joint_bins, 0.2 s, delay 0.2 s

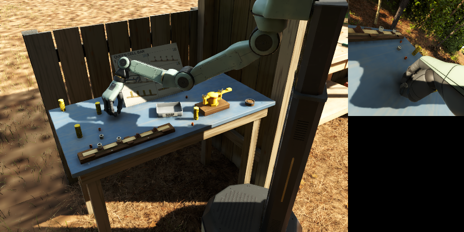R joints 1 51 51 35 -89 -69, 781 112 867, 0 0 -100, 31 95 0, 10, tips 20 40 148, 30 70 150, 8 69 149, -13 49 71. Torso joints 583. Base. Camera -4 1171 1641, 33 -78 -53, -93 -38 -2

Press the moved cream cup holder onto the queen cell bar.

122 111 167 124 118 152 0 128 130 127 128 126 128 127 127 127 128 129 127 128 128 128 128
